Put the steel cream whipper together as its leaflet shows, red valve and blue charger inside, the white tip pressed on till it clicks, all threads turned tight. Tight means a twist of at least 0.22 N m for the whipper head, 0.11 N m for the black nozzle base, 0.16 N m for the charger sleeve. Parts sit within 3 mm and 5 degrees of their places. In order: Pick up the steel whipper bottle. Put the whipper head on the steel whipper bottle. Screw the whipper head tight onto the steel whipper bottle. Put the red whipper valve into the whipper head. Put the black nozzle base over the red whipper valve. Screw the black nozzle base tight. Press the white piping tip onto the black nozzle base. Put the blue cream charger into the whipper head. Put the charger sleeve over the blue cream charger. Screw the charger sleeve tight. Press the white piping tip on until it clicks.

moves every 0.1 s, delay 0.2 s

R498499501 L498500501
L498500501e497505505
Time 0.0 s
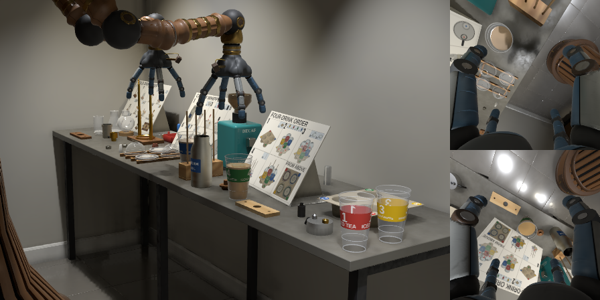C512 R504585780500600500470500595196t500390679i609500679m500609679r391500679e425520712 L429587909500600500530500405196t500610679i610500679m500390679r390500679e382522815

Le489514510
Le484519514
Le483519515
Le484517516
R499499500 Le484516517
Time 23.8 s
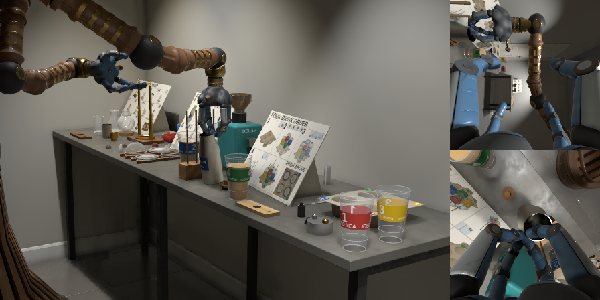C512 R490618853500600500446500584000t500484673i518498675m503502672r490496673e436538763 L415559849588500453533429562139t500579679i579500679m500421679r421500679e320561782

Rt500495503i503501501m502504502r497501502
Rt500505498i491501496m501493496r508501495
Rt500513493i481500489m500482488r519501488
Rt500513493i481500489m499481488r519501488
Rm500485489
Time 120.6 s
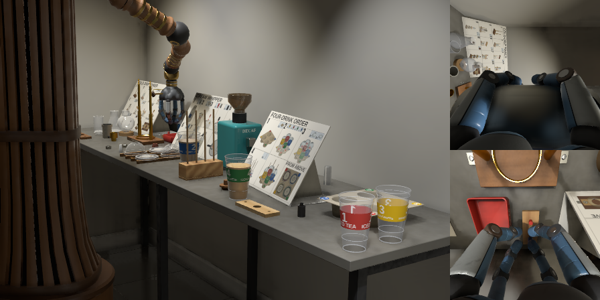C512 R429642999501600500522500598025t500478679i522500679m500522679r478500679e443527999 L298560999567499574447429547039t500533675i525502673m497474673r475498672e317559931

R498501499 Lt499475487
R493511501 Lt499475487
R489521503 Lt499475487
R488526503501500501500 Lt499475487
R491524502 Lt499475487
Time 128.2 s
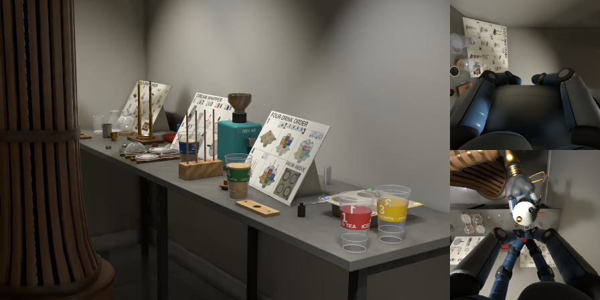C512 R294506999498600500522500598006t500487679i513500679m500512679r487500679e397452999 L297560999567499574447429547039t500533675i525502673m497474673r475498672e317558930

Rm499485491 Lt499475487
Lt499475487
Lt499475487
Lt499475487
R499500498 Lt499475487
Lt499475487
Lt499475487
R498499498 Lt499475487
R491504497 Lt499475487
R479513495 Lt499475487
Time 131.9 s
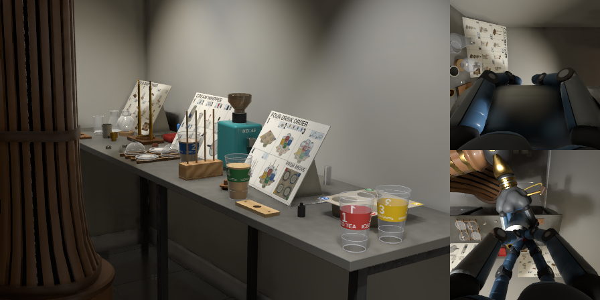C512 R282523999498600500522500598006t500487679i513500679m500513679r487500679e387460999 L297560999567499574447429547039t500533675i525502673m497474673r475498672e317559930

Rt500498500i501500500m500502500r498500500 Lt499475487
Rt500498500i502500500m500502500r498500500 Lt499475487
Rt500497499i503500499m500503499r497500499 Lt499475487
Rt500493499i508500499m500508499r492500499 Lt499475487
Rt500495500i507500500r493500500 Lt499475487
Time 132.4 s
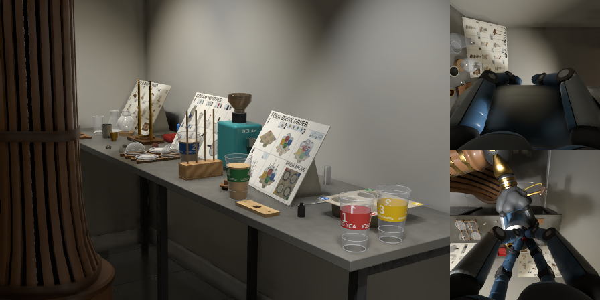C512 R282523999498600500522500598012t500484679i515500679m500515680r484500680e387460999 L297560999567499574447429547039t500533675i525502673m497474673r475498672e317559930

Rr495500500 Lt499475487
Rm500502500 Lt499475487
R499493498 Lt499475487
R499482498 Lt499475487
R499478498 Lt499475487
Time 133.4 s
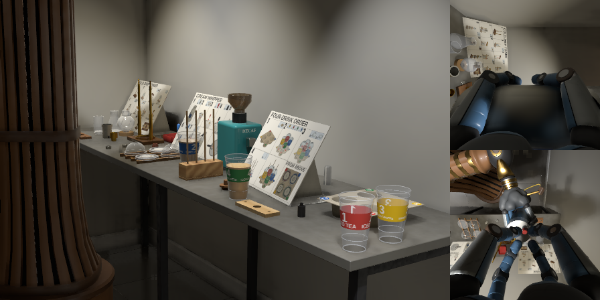C512 R282514999498600500522500598025t500478679i522500679m500522679r478500679e386456999 L297560999567499574447429547039t500533675i525502673m497474673r475498672e317559930

Lt499475487
Lt499475487 B498498498
Lt499475487 B493494491
Lt499475487 B487488482
Lt499475487 B480482473
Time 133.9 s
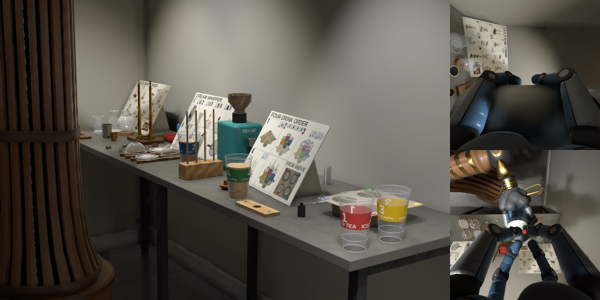C512 R283514999499600500522500598025t500478679i522500679m500522679r478500679e387456999 L298560999568499574448429548039t500533675i525502673m497474673r475498672e318559930

R505497495 Lt499475487 B473476465
R505498496500500501500e501500500 Lt499475487 B467471457
Re501499500 Lt499475487 B462466450
R501499498 Lt499475487 B457463444
Lt499475487 B453461439
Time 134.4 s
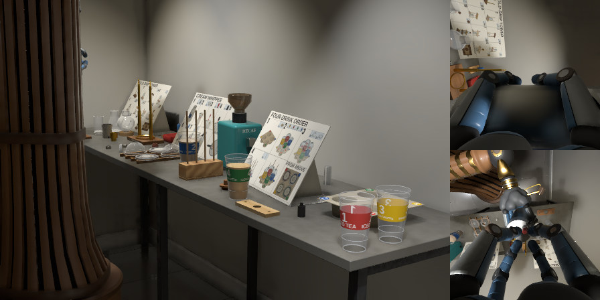C512 R318514999498600500536501593025t500478679i522500679m500522679r478500679e420455999 L334560999578499562455429555039t500533675i525502673m497474673r475498672e334558911

Lt499475487 B450459435
Lt499475487 B448457433
Lt499475487 B447455432
Lt499475487 B447455431
Lt499475487 B447456432
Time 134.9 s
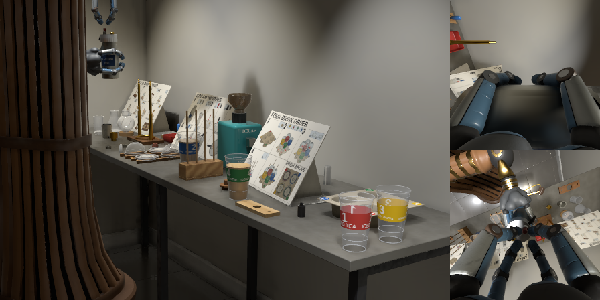C512 R364514999498600500556501583025t500478679i522500679m500522679r478500679e456455974 L381560999590499544468429563039t500533675i525502673m497474673r475498672e350558885

Lt499475487 B449458434
Lt499475487 B452460438
Lt499475487 B456463442
Lt499475487 B460466448
Lt499475487 B466470454
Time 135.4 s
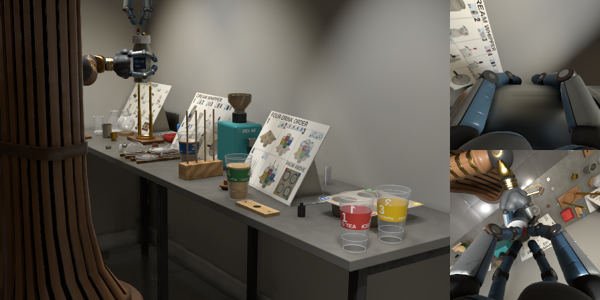C512 R407514963498600501574501567025t500478679i522500679m500522679r478500679e487455906 L424560961598499521485429569039t500533675i525502673m497474673r475498672e362558846

Lt499475487 B472475462
Lt499475487 B478480470
Lt499475487 B484486479
Lt499475487 B491492488
Lt499475487
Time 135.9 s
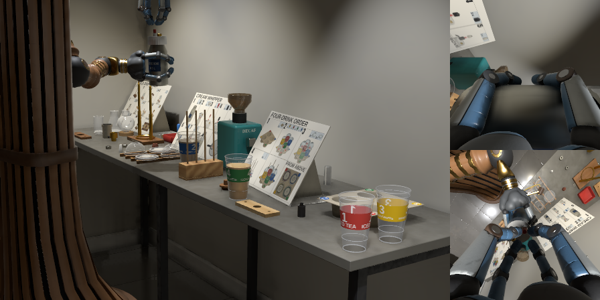C512 R427514930498600502584501554025t500478679i522500679m500522679r478500679e499456855 L444560925600499506496429570039t500533675i525502673m497474673r475498672e365558818

Lt499475487
Lt499475487
Lt499475487
Lt499475487
Lt499475487
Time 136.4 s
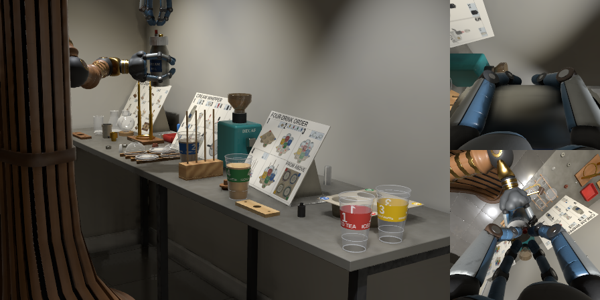C512 R427514930499600501584501554025t500478679i522500679m500522679r478500679e499456853 L444560925600499505496429571039t500533675i525502673m497474673r475498672e365559817

Lt499475487
Lt499475487
Lt499475487
Lt499475487
R502499493500502500500t500495500i504500500m500504500r496500500 L498499499500500500500t499475487
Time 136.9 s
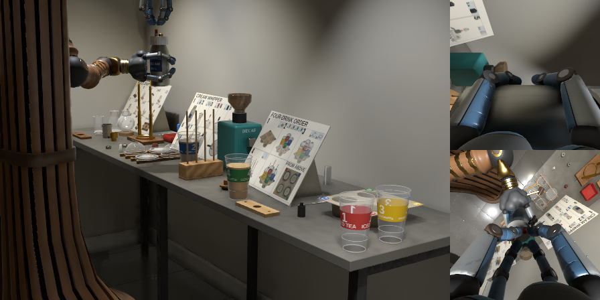C512 R428514928499600501584501554025t500478679i522500679m500522679r478500679e499455853 L444560924600499505496429570039t500533675i525502673m497474673r475498672e365558817

R513499477500509500500t500493500i507500500m500507500r493500500 Lt499475487
R524499462500514500500 Lt499475487
R529499455500517500500e524497452 L500498498t499475487
R531500453499518500500e522497449 Lt499475487
R530501454499518500500e520500447 Lt499475487
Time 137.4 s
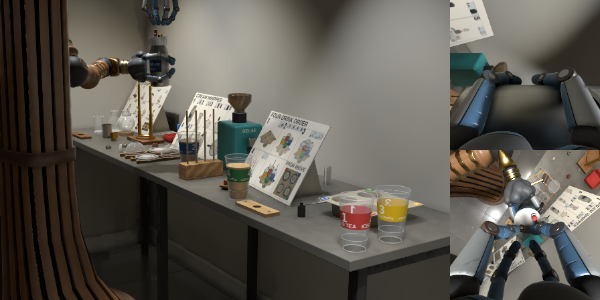C512 R437514915499600502593500537038t500471679i529500679m500528679r471500679e507455838 L444560924600498505496429571039t500533675i525502673m497474673r475498672e365558817

R529504456499517500500e518503445 Lt499475487
R529506456499517500500e515505443 Lt499475487
R529508456499518500500e512506441 Lt499475487
R529511456498518500500e509507441 Lt499475487
R529513456498518500500e505509442 Lt499475487
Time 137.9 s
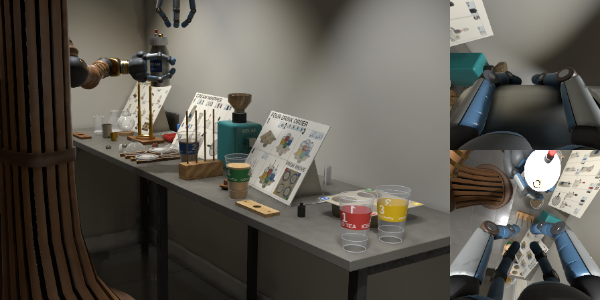C512 R454517891499600502600501505039t500471679i529500679m500529679r471500679e516456806 L444560924600498505496429571039t500533675i525502673m497474673r475498672e365558817

R528515458499518500500e502512441 Lt499475487
R528517458499518500500e498512440 Lt499475487
R528518458499517500500e494512440 Lt499475487
R528517459499517500500e490511442 Lt499475487
R528517459499518500500 Lt499475487
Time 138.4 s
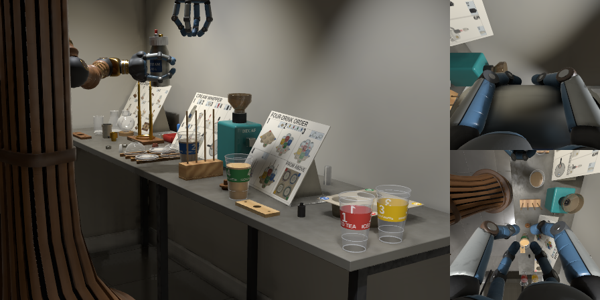C512 R471526867499600502596502471039t500471679i529500679m500529679r471500679e516462772 L444560924600498505496429571039t500533675i525502673m497474673r475498672e365558817

R528518458499518499500 Lt499475487
R528518458499517499500 Lt499475487
R528518458499517499500 Lt499475487
R528518458499518499500e474509449 Lt499475487
R528517459499518500500 Lt499475487e501499500
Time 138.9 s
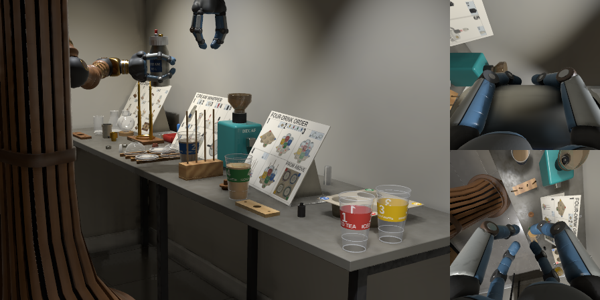C512 R485535846499600501583502444039t500471679i529500679m500529679r471500679e509469747 L444560924600499505496429570039t500533675i525502673m497474673r475498672e365559817

R528517459499518500500 Lt499475487
R528517459500518499500 Lt499475487
R528518458500517499500 Lt499475486
R528517458499517499500 Lt499475487
R528518458499518499500e472508472 Lt499475487
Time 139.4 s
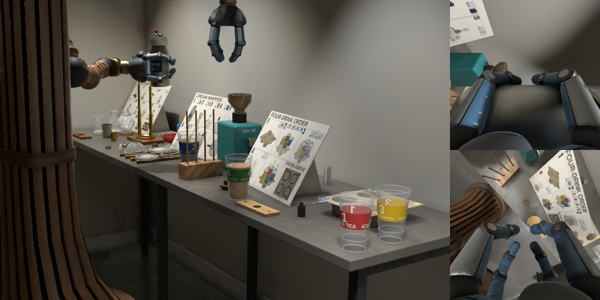C512 R502546823499600502559502419039t500471679i529500679m500529679r471500679e493475721 L444560924600499505496429571039t500533675i525502673m497474673r475498672e365558817

R529518459499518499500 Lt499475487
R528517459499517499500 Lt499475487
R526516462499516499500 Lt499475487
R520513469500513499500e484501488 Lt499475487
R515509477500510499500e491480492 Lt499475487
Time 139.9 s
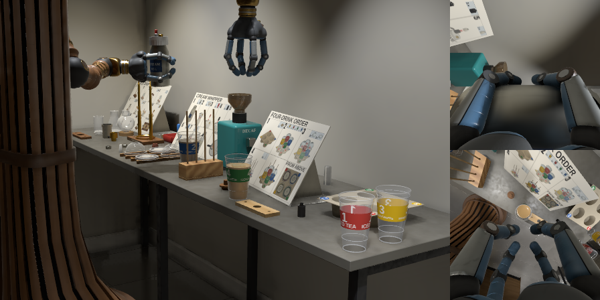C512 R518556800499600501529501404039t500471679i529500679m500529679r471500679e477481706 L444560924600499505496429571039t500533675i525502673m497474673r475498672e365559817

R513508479499509499500e498458498 Lt499475487
R516510476499511499500e499449500 Lt499475487
R522512467500514499500e498454503 Lt499475487
R528515460500516499500e496467501 Lt499475487
R529517457501517499500e497483501 Lt499475487
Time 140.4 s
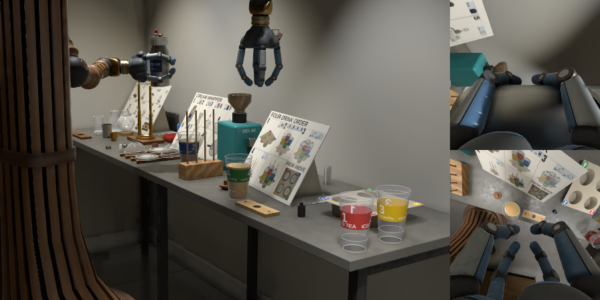C512 R528563786499600500508500400039t500471679i529500679m500529679r471500679e473467702 L444560924600498505496429570039t500533675i525502673m497474673r475498672e365558817

R529517457501518500500e499496500 Lt499475487
R528518458500518500500e500505499 Lt499475487
R527520460499518499500e504505502 Lt499475487
R525524462499518499500e509504506 Lt499475487
R523530466499515499500e509512505 Lt499475487
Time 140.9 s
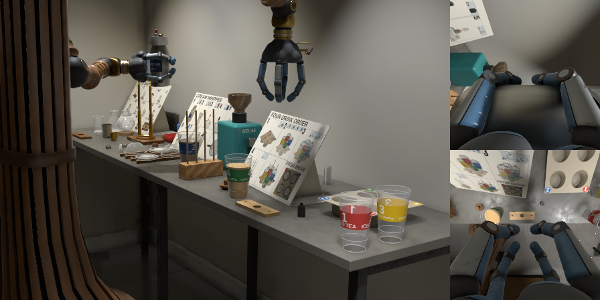C512 R545573763499600501475501403039t500471679i529500679m500529679r471500679e471459703 L444560924600499505496429570039t500533675i525502673m497474673r475498672e365559817

R518537472500511499500e508525503 Lt499475487
R513543479500506499500 Lt499475487
R508547487499502499500 Lt499475487
R503550494e509536507 Lt499475487
R499551499e508536508 Lt499475487
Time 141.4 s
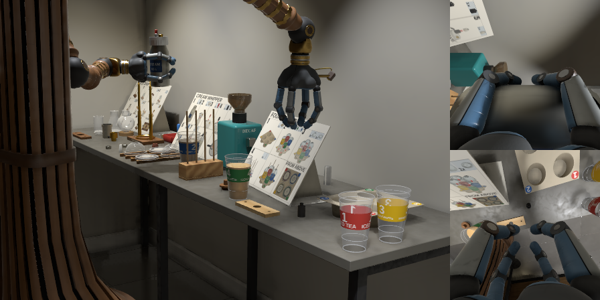C512 R556593747499600501455500411039t500471679i529500679m500529679r471500679e476468705 L444560924600499505496429571039t500533675i525502673m497474673r475498672e365559817

R498550502e507537509 Lt499475487
R497551502e509538512 Lt499475486
R498550502e507537513 Lt499475487
R498551502e503544513 Lt499475487
R498547502 Lt499475487
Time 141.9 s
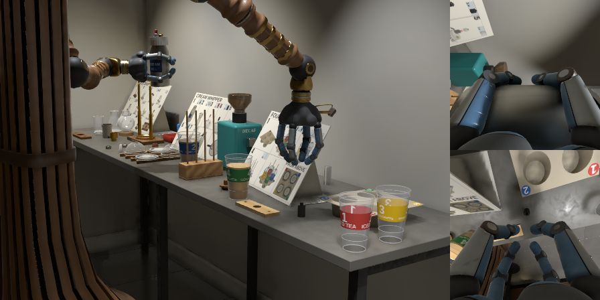C512 R557622746499600500455500411039t500471679i529500679m500529679r471500679e480487709 L444560924600499505496429571039t500532674i525502673m497474673r475498672e365559817

R497539502 Lt499475487
R498525501 Lt499475487
R497511501 Lt499475487
Lt499475487
R498498501500500499500 Lt499475487
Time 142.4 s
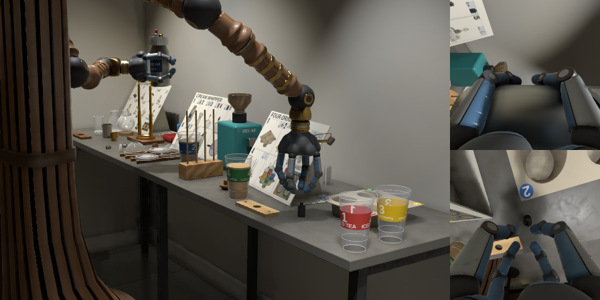C512 R557642746499600500455500411039t500471679i529500679m500529679r471500679e481506715 L444560924600499505496429571039t500533675i525502673m497474673r475498672e365559817

Lt499475487
R499499500 Lt499475487
Lt499475487
Lt499475487
Lt499475487
Lt499475487
Lt499475487
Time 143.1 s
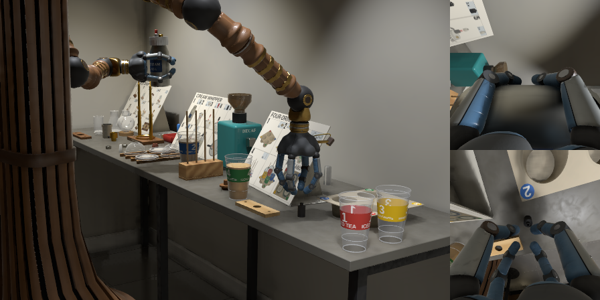C512 R557642747500600500455500411039t500471679i529500679m500529679r471500679e481506715 L444560924600498505496429571039t500533675i525502673m497474673r475498672e365559817

Lt499475487
Lt499475487
R499498500 Lt499475487
Lt499475487
Lt499475487
Lt499475487
Lt499475487
R499500499 Lt499475487
R504510498 Lt499475487
R508522498 Lt499475487
R507526499 Lt499475487
R504523499e506519517 Lt499475487
R501520500 Lt499475487
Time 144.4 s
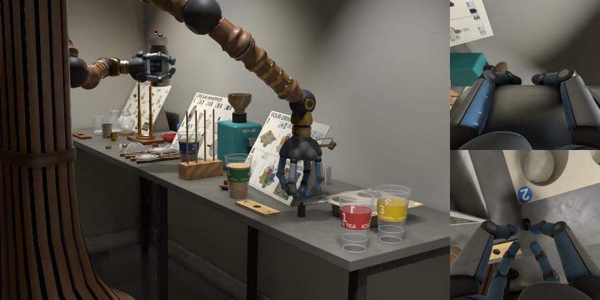C512 R559647746499600501455500411039t500471679i529500679m500529679r471500679e482511719 L444560924600499505496429570039t500533675i525502673m497474673r475498672e365559817

R499517500 Lt499475487
R498510500 Lt499475487
Lt499475487
Lt499475487
Rt500503500i498500500m500498500r502500500 Lt499475487
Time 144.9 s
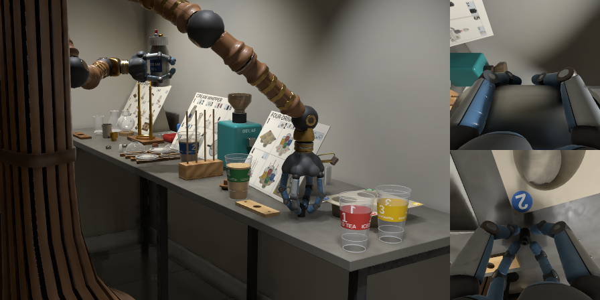C512 R561658746499600501455500411039t500471679i529500679m500529679r471500679e484519725 L444560924600499505496429571039t500533675i525502673m497474673r475498672e365559817

Rt500505500i495500500m500495500r505500500 Lt499475487
Rt500505500 Lt499475487
Rt500505500i495500500m500495500r505500500 Lt499475487
Rt500505500i495500500m500495500r505500500 Lt499475487
Rt500505500i495500500m500495500r505500500 Lt499475487
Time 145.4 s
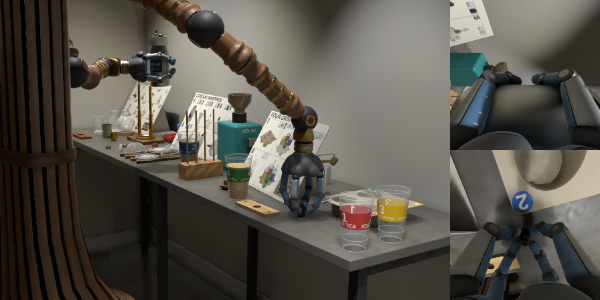C512 R561658746500600500455500411030t500476679i525500679m500525679r475500679e484519725 L444560924600499505496429571039t500533675i525502673m497474673r475498672e365559817

Rt500506500i495500500m500495500r505500500 Lt499475486
Rt500503500i494500500m500495500r506500500 Lt499475486
Rt500500499i499500499m500500499r503500499 Lt499475487
Rt500507496i491500495m500490495r509500495 Lt499475487
Rt500513492i482500489m500482489r517500489 Lt499475487
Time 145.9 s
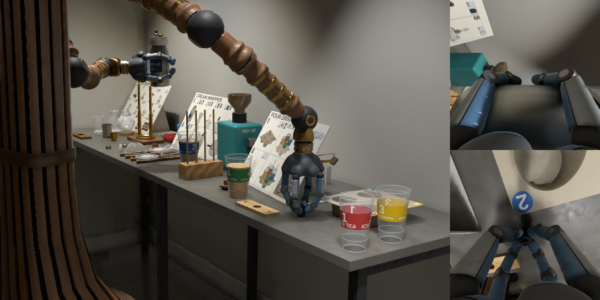C512 R561658746500600500455500411021t500481680i521500680m500521680r480500680e484519725 L444560924600498505496429570039t500532674i525502673m497474673r475498672e365559817

R499499500t500518490i475500485m500475485r523500485 Lt499475487
Lt499475487
Rr521500487 Lt499475487
Lt499475487
Lt499475487
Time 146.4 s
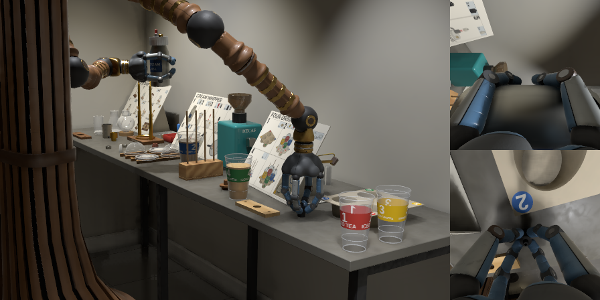C512 R561658746500600500455500411018t500482678i520499679m500520678r482500678e484519725 L444560924600499505496429571039t500533675i525502673m497474673r475498672e365559817

Lt499475487
R499496500 Lt499475487
R499480500 Lt499475487
R498460500e501472484 Lt499475487
R498448499e500463480 Lt499475487
R498445499e497463481 Lt499475487
R498445500e497465484 Lt499475487
